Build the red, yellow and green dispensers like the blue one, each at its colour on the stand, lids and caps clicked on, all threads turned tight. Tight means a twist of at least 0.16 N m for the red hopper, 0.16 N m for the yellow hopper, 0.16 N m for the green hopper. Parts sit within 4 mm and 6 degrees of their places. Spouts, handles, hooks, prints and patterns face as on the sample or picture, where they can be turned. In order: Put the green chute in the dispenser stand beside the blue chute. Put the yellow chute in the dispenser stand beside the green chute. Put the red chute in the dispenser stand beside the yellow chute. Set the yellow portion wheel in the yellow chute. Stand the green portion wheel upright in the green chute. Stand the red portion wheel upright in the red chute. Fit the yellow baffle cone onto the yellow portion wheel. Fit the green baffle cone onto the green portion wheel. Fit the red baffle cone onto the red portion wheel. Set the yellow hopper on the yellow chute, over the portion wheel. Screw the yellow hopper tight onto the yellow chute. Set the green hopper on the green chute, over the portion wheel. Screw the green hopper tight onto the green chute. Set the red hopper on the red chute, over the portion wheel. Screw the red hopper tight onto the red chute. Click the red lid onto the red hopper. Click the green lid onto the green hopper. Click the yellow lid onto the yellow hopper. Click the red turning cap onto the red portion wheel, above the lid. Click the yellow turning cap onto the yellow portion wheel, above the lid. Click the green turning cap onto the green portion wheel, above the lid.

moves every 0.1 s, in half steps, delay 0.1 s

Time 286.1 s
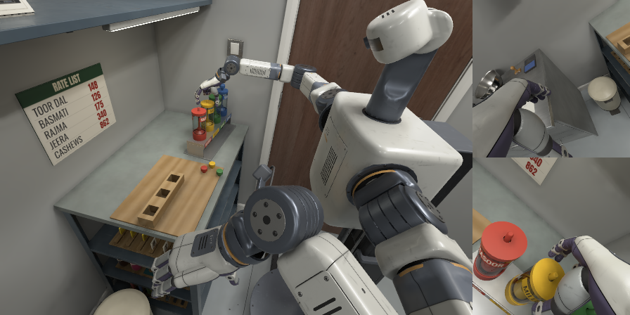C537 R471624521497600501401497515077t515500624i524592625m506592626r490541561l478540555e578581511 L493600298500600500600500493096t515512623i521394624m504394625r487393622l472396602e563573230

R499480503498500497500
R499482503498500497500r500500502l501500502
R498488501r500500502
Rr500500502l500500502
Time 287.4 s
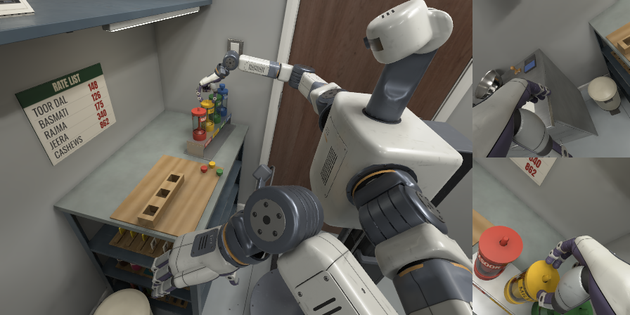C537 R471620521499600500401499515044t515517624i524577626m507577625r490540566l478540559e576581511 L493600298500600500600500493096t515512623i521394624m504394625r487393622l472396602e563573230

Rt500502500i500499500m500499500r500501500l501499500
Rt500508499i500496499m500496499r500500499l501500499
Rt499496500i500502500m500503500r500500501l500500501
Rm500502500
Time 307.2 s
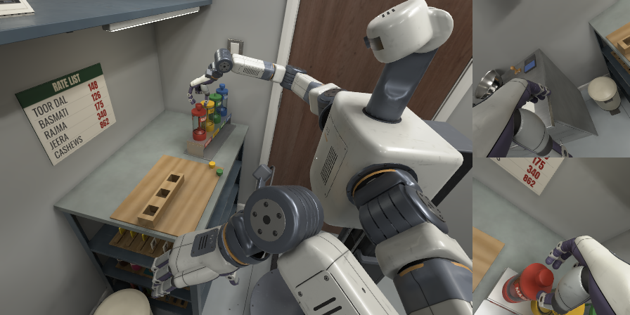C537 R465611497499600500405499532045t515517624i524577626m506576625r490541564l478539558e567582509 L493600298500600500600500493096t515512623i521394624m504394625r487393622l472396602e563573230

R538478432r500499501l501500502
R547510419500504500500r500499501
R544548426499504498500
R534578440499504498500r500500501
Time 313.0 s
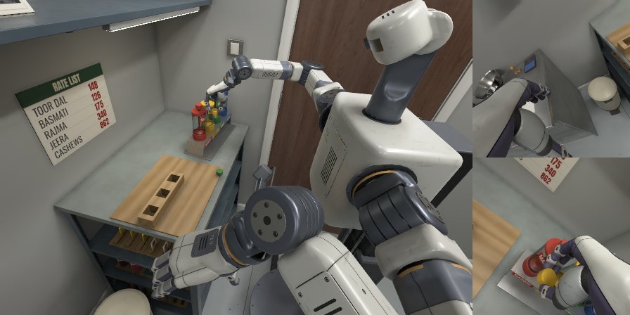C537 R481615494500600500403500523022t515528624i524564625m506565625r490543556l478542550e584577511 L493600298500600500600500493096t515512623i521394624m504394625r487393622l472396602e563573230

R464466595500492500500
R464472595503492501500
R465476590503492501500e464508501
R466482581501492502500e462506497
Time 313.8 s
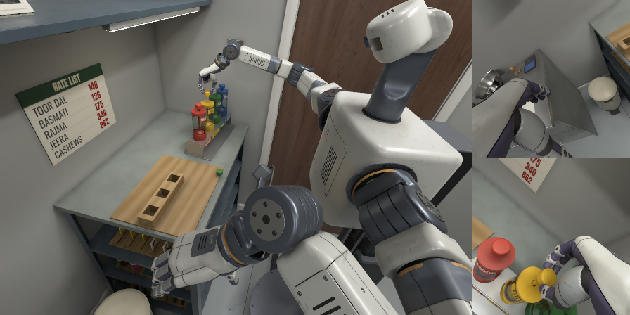C537 R470610521500600500401500515022t515528624i524564625m506565625r490543556l478542550e575579511 L493600298500600500600500493096t515512623i521394624m504394625r487393622l472396602e563573230

R500506500
R500504500
hold
hold
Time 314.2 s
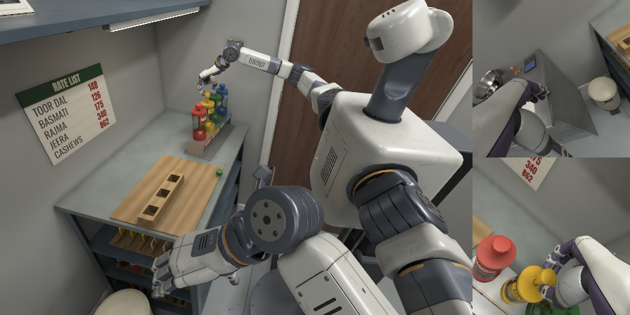C537 R471611521499600501401499515022t515528624i524564625m506565625r490543556l478542550e575579511 L493600298500600500600500493096t515512623i521394624m504394625r487393622l472396602e563573230

hold
R500504500
R500508500
R500512500
R502512499
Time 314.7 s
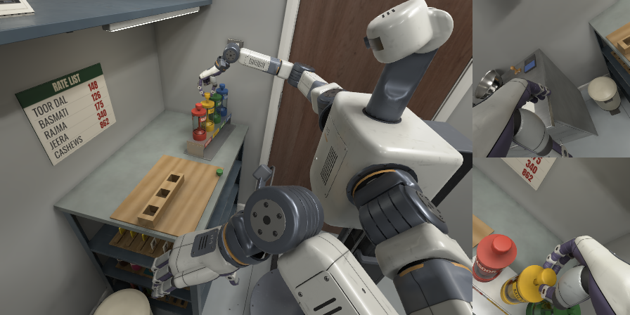C537 R471613521499600501401499515022t515528624i524564625m506565625r490543556l478542550e575579511 L493600298500600500600500493096t515512623i521394624m504394625r487393622l472396602e563573230

R502514499
R500514500
R500512500
R500512500
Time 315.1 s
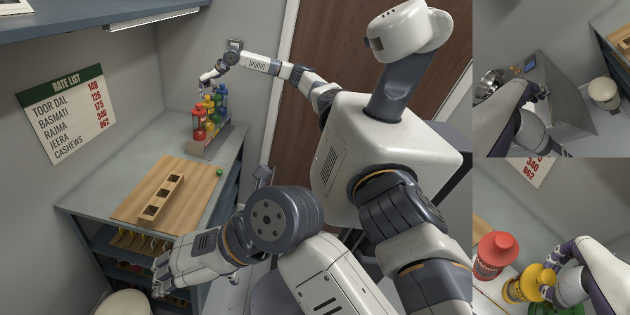C537 R471615521499600501401499515022t515528624i524564625m506565625r490543556l478542550e576580511 L493600298500600500600500493096t515512623i521394624m504394625r487393622l472396602e563573230

hold
R500504500
hold
hold
R500518500
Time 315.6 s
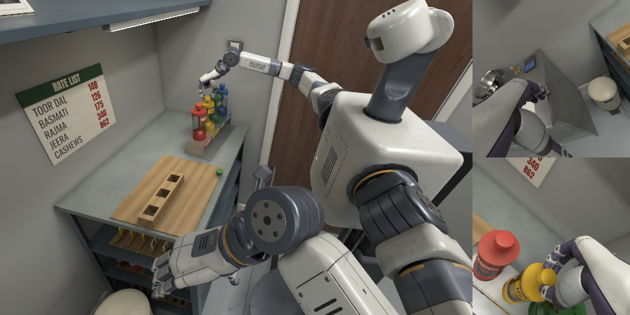C537 R471616521499600501401499515022t515528624i524564625m506565625r490543556l478542550e576580511 L493600298500600500600500493096t515512623i521394624m504394625r487393622l472396602e563573230

R500530500
R500540500
R499550503
R498550504
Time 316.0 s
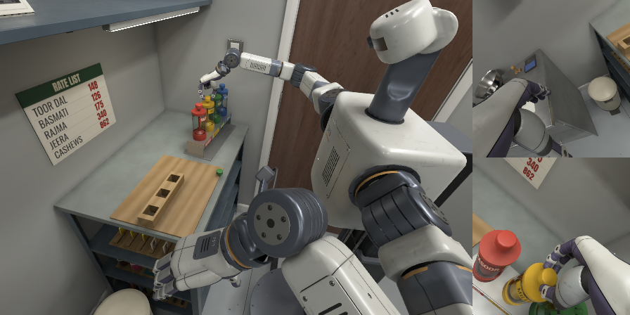C537 R471617521497600501401497516022t515528624i524564625m505565625r490543556l478542550e577580511 L494600297500600500600500493096t515512623i521394624m504394625r487393622l472396602e563573230

R498546504
R498538504
R498526504
R498512504
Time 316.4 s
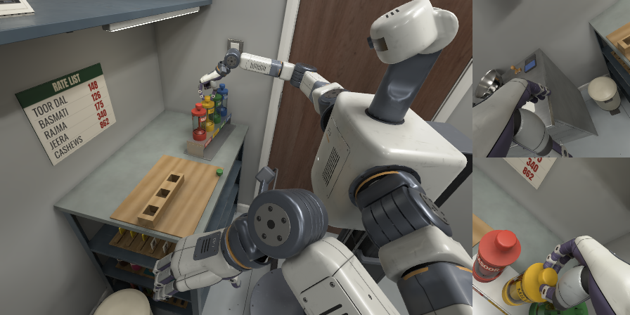C537 R471617521498600501401497516022t515528624i524564625m505565625r490543556l478542550e576580511 L494600298500600500600500493096t515512623i521394624m504394625r487393622l472396602e563573230

R498500504
R499490503
R500484500
R502484499
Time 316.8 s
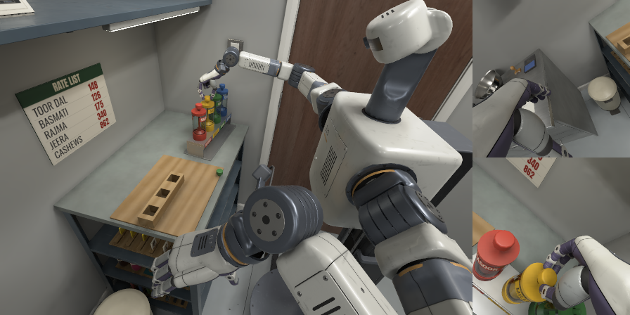C537 R471615521500600501401499515022t515528624i524564625m505565625r490543556l478542550e576580511 L493600299500600500600500493096t515512623i521394624m504394625r487393622l472396602e563573230

hold
hold
hold
hold
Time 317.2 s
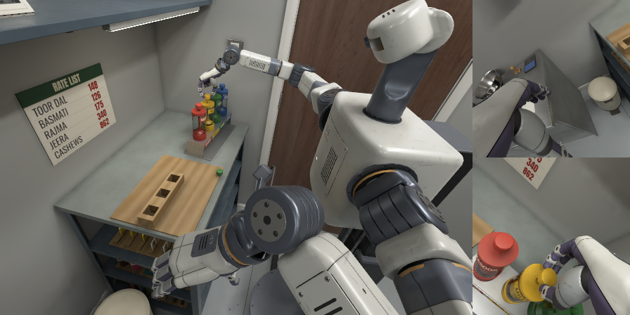C537 R471614521499600501401499515022t515528624i524564625m505565625r490543556l478542550e576580511 L493600298500600500600500493096t515512623i521394624m504394625r487393622l472396602e563573230

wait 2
R499504498
R499510498t502523493i498490497m500489496
R500514500t501508498i499496499m500496499
R501512502t500499500i500501500m500501500
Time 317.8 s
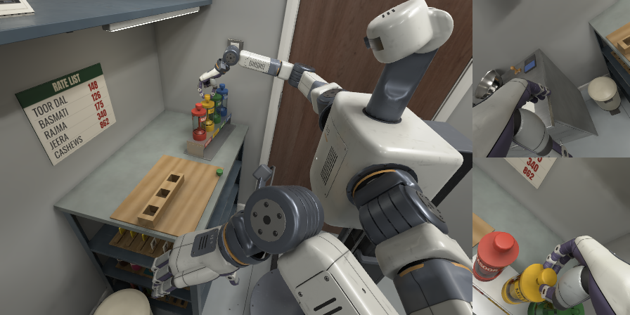C537 R471615521499600501401499515022t515527624i524565625m505565625r490543556l478542550e576580511 L493600298500600500600500493096t515512623i521394624m504394625r487393622l472396602e563573230

Rt500497500i500503500m500503500
R500502500t500496500i500505500m500505500
Rt500490500i500511500m500511500r500500503l500499504
Rt500491500m501509500r500499503l500499503
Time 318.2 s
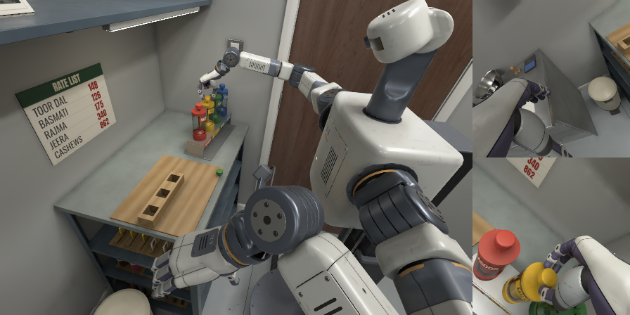C537 R471616521499600501401499515030t515524624i524569625m505569625r490543556l478542551e576580511 L493600298500600500600500493096t515512623i521394624m504394625r487393622l472396602e563573230

Rt500495500i500506500m501506500r500498507l501498506
R500496500r500499503l501499503
R500482500
R502466496r500500502l500500502
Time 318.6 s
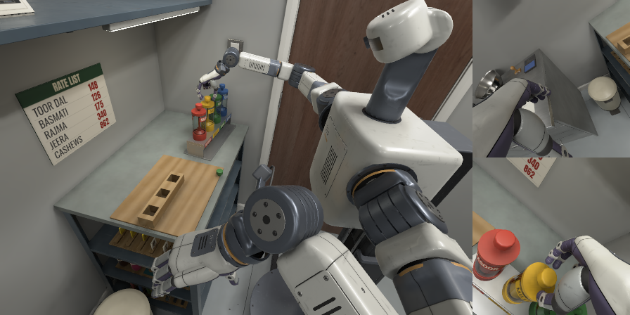C537 R471616521500600501401499515045t515517624i524577625m506577625r490541562l478540556e576580511 L493600298500600500600500493096t515512623i521394624m504394625r487393622l472396602e563573230

R512458479500506500500r500501503
R525462459500514500500r500500502
R538476432500522500500r500500502l501500502
R549498416500528500500
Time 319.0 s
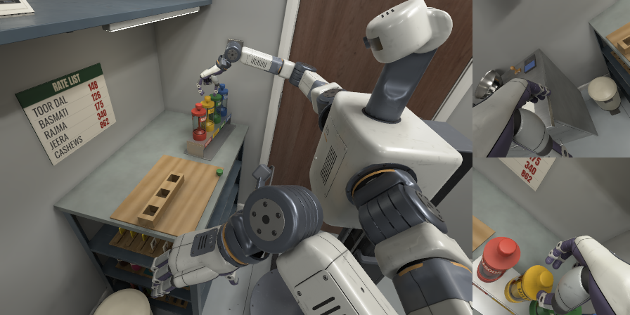C537 R474608515499600501402499522045t515517624i524577625m506577625r490541564l478540558e580578511 L493600298500600500600500493096t515512623i521394624m504394625r487393622l472396602e563573230

R549520408497532499500
R541536411497532499500r500499501
R532554415497532499500
R524568418497534499500r500499501
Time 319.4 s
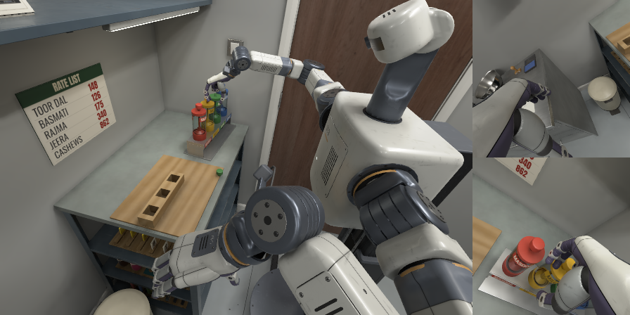C537 R483613497499600500410499543045t515517624i524577625m506577625r490541565l479539559e585576511 L493600298500600500600500493096t515512623i521394624m504394625r487393622l472396602e563573230

R518576424496532501500
R516578431497530499500
R514582432497530499500
R512582433498530501500e441538492
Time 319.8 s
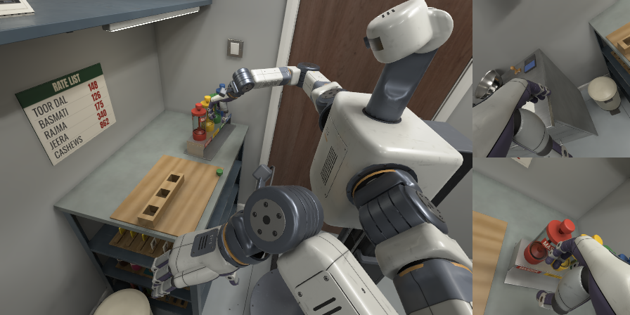C537 R488629481499600499422500562045t515517624i524577625m506577625r490540566l479539559e577582511 L493600298500600500600500493096t515512623i521394624m504394625r487393622l472396602e563573230

R511584432498530501500
R511582432498532501500
R513584430497532499500
R513582435497530499500
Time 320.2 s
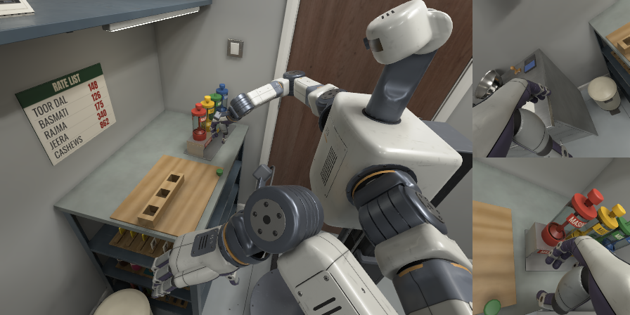C537 R490646467497600498438500578045t515517624i524577625m506577625r490540566l479539559e564592507 L493600298500600500600500493096t515512623i521394624m504394625r487393622l472396602e563573230

R512580436499528498500
R512574443500526500500
R506560462500516500500
R503542483500506500500
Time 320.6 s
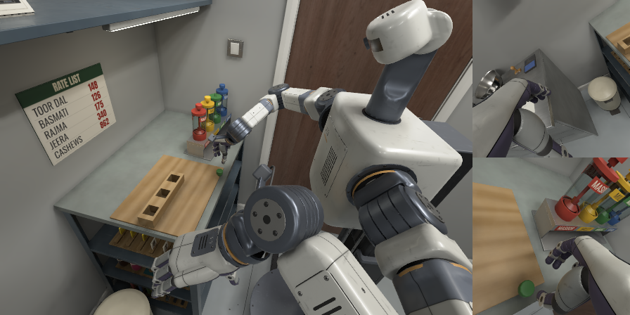C537 R493662454497600498454500589045t515517624i524577625m506577625r490540566l479539559e553605500 L493600298500600500600500493096t515512623i521394624m504394625r487393622l472396602e563573230

R501522497
hold
hold
hold
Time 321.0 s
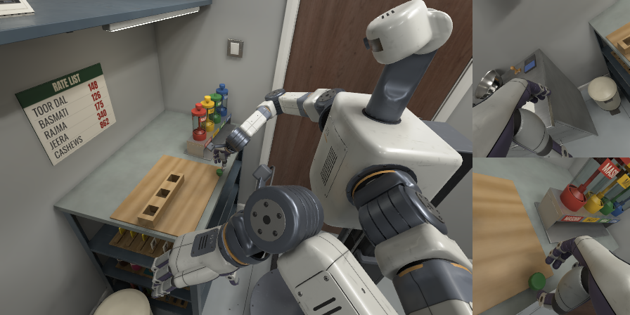C537 R493666453497600498455500589045t515517624i524577625m506577625r490540566l479539559e553607499 L493600298500600500600500493096t515512623i521394624m504394625r487393622l472396602e563573230

R499512498
R499524498
R499530498e497506495
R499530498t500505500i500495500m500495500e498506497
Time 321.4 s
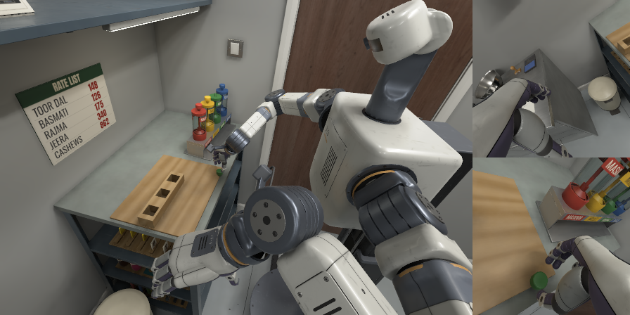C537 R493670453497600498455501589045t515517624i524577625m506577625r490540566l479539559e553608498 L493600298500600500600500493096t515512623i521394624m504394625r487393622l472396602e563573230

R497526499498500501500e498504497
R500524500i500495500m500495500e501508497
R500514500t500503500i500495500m500495500
Rt500503500i500495500m500495500
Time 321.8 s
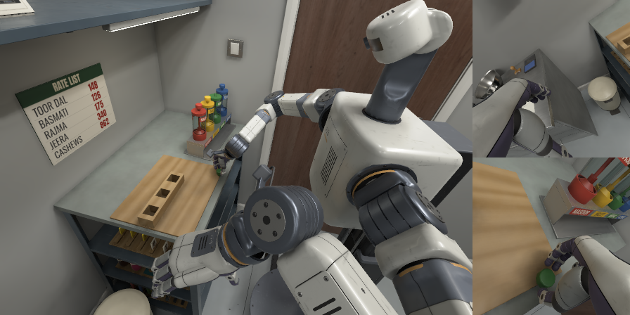C537 R492675453497600497455501589035t515522624i524571625m506572625r490540566l479539559e552609498 L493600298500600500600500493096t515512623i521394624m504394625r487393622l472396602e563573230

Ri500495500m500495500
Rt500503500i500495500m500495500
Rt500503500i500495500m500495500
Rt500499500i500495500m500495500
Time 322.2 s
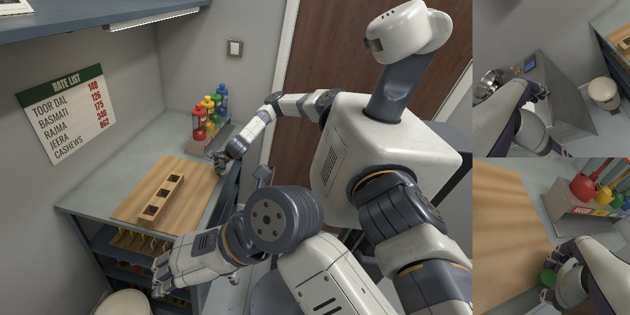C537 R492675453497600497455501589027t515524624i524566625m506566625r490540566l479539559e552609498 L493600298500600500600500493096t515512623i521394624m504394625r487393622l472396602e563573230

Rt500505499i499498499m500498499
R500498500t501518496i498493498m500494497r500501498l500500498
R500492500t503530491i498489496m499490495r500500497
R498482501t503531489i498486495m499487494l501500497
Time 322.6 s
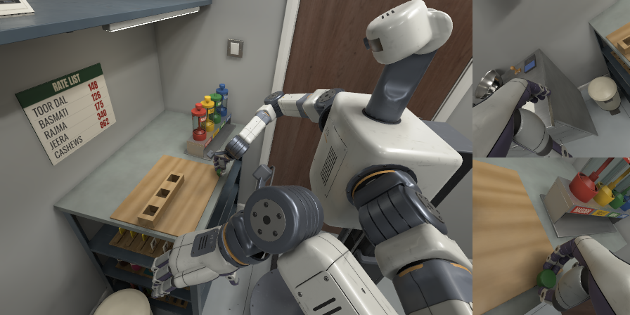C537 R492675453497600497455501589024t515525624i524564625m506564625r490540565l479539558e552609498 L493600298500600500600500493096t515512623i521394624m504394625r487393622l472396602e563573230

R498474501t503530489i498484495m499485494r500500497
R500470500i498483494m500484493r500500497l501501498
R500474500l500500498
R500480500r500500497l500500498
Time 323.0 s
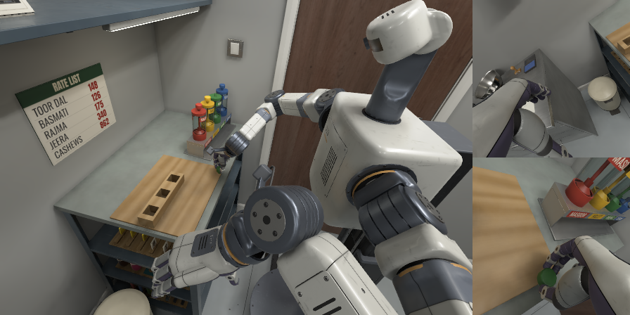C537 R492670453497600497455501589022t515527624i525564625m506564625r490540562l479540556e553607499 L493600298500600500600500493096t515512623i521394624m504394625r487393622l472396602e563573230

R500490500
R500496500t503530489r500501497l500501498
hold
hold
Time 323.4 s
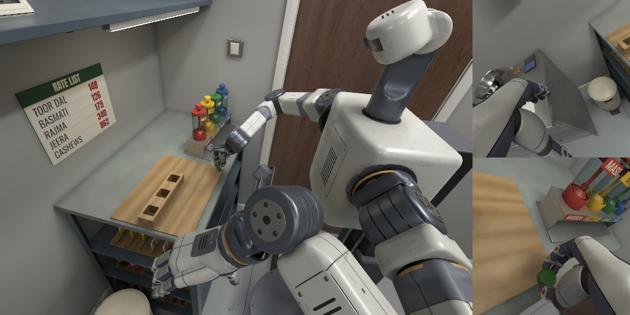C537 R492668453497600497455501589022t515527624i525564625m507564625r490541559l478540553e553607499 L493600298500600500600500493096t515512623i521394624m504394625r487393622l472396602e563573230

R498488511501498497500t504530489r500501498l500501498
R496474527501494494500
R496454547504488492500
R497440563505486489500r500501499
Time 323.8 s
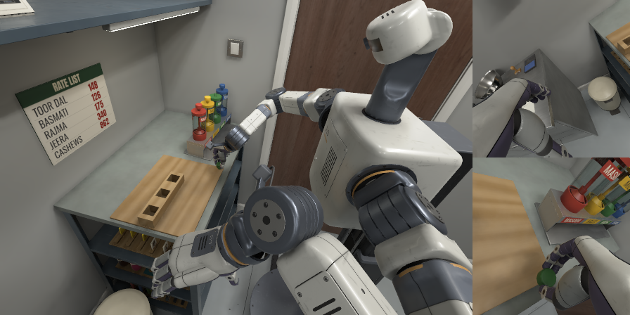C537 R492664457499600498452502588022t515527624i525563625m507564625r490542557l478542551e555603502 L493600298500600500600500493096t515512623i521394624m504394625r487393622l472396602e563573230

R495428574504484488500
R496424578501482487500
R496424578499480488500
R494424577499478488500
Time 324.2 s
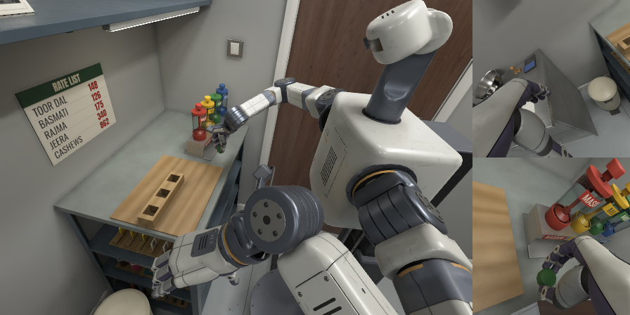C537 R491649472508600500442504581022t515527624i525563625m507564625r490542556l478542551e565591508 L493600298500600500600500493096t515512623i521394624m504394625r487393622l472396602e563573230

R494424579499478491500
R496426578497478492500
R496426578495478493500
R496424578495476493500
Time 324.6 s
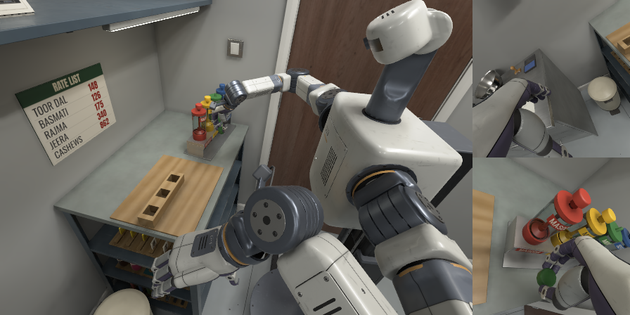C537 R490633488515599500430510571022t515527624i525563625m507564625r490542556l478542551e576582511 L493600298500600500600500493096t515512623i521394624m504394625r487393622l472396602e563573230

R496424578495474496500
R497424580494472499500
R497424580494472502500
R495428581493472505500t505530488i496484494r499501500
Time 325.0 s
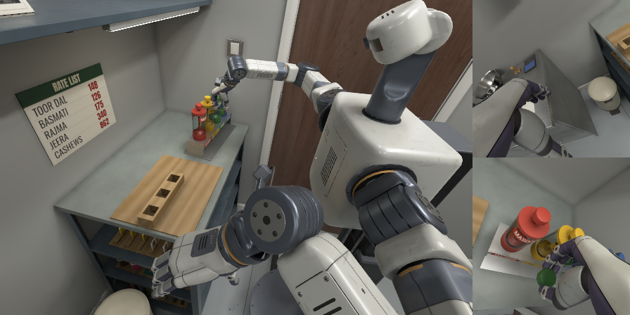C537 R490617505517599499418515556022t515527624i525563625m507564625r490542556l478542551e583577511 L493600298500600500600500493096t515512623i521394624m504394625r487393622l472396602e563573230

R487444587495470506500
R479462592497468509500
R469482596497468514500
R466494599500468517500
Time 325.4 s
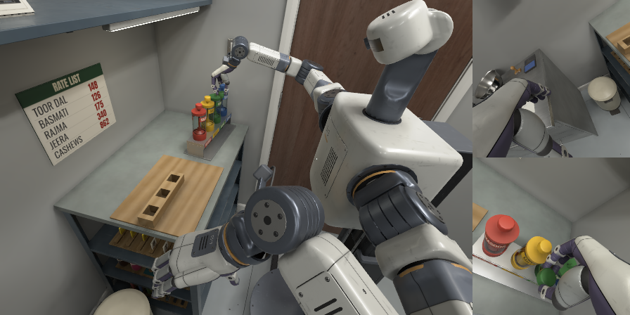C537 R486607523512599498408512536022t516527624i524564625m507564625r490543556l478542551e582577511 L493600298500600500600500493096t515512623i521394624m504394625r487393622l472396602e563573230

R466500596501470519500
R470504586501474516500e468508500
R479518558502482511500e474504498
R489526527502492506500
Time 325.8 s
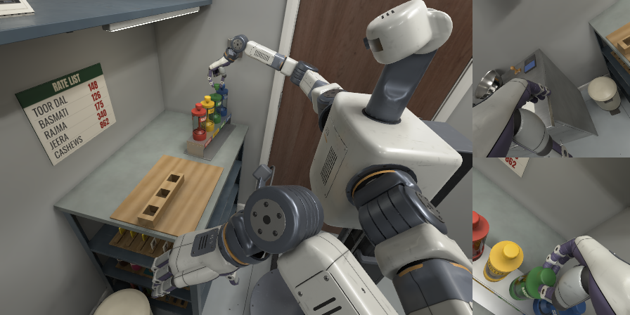C537 R479607542500600499401500517022t516527624i524564625m507564625r490543556l478542551e576578511 L493600298500600500600500493096t515512623i521394624m504394625r487393622l472396602e563573230

R497524507
R501514502
R502506499
R500504500
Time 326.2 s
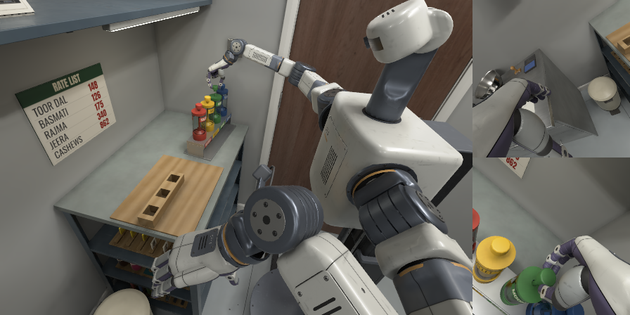C537 R478611544499600499401499515022t517527624i524564625m507564625r490543556l478542551e576579511 L493600298500600500600500493096t515512623i521394624m504394625r487393622l472396602e563573230

R500502500
Rt502530489
hold
hold
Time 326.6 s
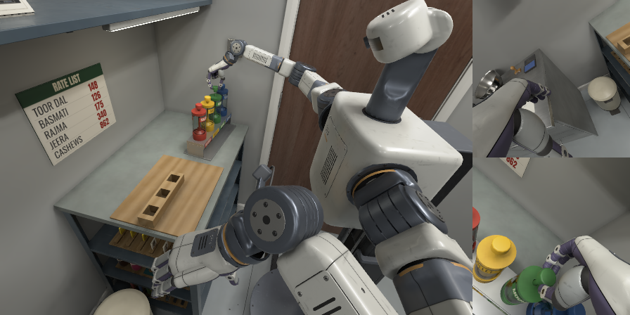C537 R478611544499600499401499515022t516527624i524564625m507564625r490543556l478542551e577579511 L493600298500600500600500493096t515512623i521394624m504394625r487393622l472396602e563573230

R500504500
R500508500
R500512500
R500514500
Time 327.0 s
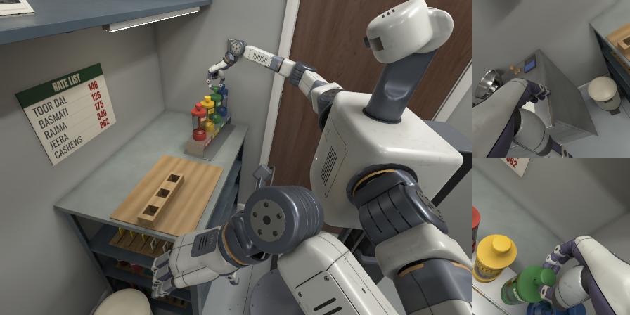C537 R478612544499600499401499515022t516527624i524564625m507564625r490543556l478542551e577579511 L493600298500600500600500493096t515512623i521394624m504394625r487393622l472396602e563573230

R500514500
R500514500
R500512500
R500512500
